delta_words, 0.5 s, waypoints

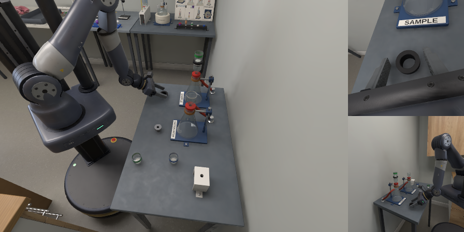R -56 596 699, 79 58 18, 22 1 -98, 64. Camera 627, 1 75 66, 100 -1 0

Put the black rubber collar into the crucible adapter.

R right 3 down 3 away 1 tipaway 0
